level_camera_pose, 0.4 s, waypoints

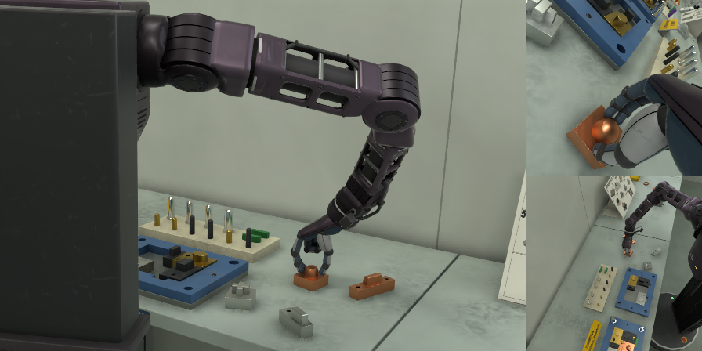R 114 515 1296, 0 100 0, -90 0 44, 30, tips 12 18 104, 20 60 105, 5 60 105, -9 34 55, -18 32 50. Base. Camera 1371, 1 25 97, 100 -3 0
R528629574500600500410500544030t500500500i500500500m500500500r500500500l500500500 B500500500

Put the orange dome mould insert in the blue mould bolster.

R528629574500600500410500544018t500505500i500494500m500492500
